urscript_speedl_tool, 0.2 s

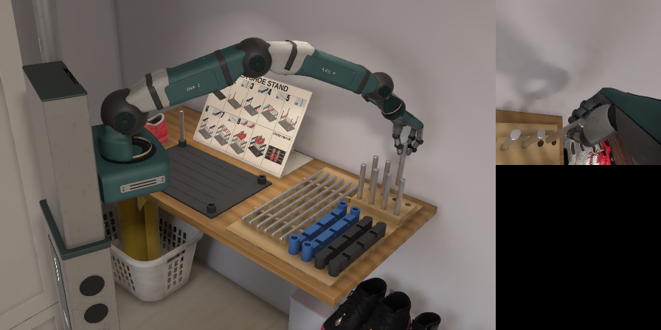R 466 727 1434, 0 100 0, 98 0 21, 6, tips 14 35 125, 25 56 126, 6 57 125. Base. Camera 929, 1 48 88, 100 -2 0

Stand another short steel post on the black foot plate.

speedl(in_tool([0.014, -0.027, -0.208, 0.00, 0.00, 0.00]), a=5)
rq_move(255)
set_thumb([0.000, 0.000, 0.000])
set_index([0.000, 0.000, 0.000])
set_middle([0.000, 0.000, 0.000])
set_base([0.000, 0.000, 0.00])
